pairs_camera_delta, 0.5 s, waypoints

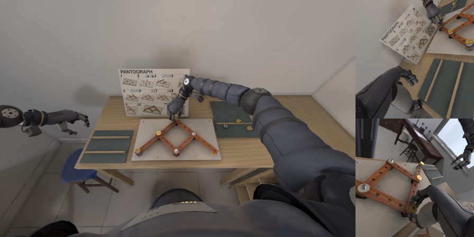R -7 -3 717, 1 60 80, -79 49 -36, 17, tips 15 31 124, 24 64 125, 6 63 125, -10 42 56, -22 42 51. L -475 49 578, 0 60 80, -56 66 -50, 41, tips 15 -19 124, 24 -75 125, 6 -75 125, -10 -40 65, -21 -39 59. Base. Head -9 53. Camera 641, 0 -61 -80

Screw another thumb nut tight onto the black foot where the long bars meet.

R: position x=+2 y=+3 z=+0 rotation rx=+0.1 ry=+28.4 rz=+37.8 grip=-15 thumb thumb_x=+3 thumb_y=+25 thumb_z=-9 index index_x=-3 index_y=-14 index_z=-5 middle middle_x=-1 middle_y=-11 middle_z=-5 ring ring_x=+0 ring_y=+0 ring_z=+0 little little_x=+1 little_y=-1 little_z=+1 | L: position x=+1 y=-1 z=+0 rotation rx=+0.0 ry=-0.1 rz=+0.1 grip=+1 thumb thumb_x=+0 thumb_y=+0 thumb_z=+0 index index_x=+0 index_y=+0 index_z=+0 middle middle_x=+0 middle_y=+0 middle_z=+0 ring ring_x=+0 ring_y=+0 ring_z=+0 little little_x=+0 little_y=-1 little_z=-1
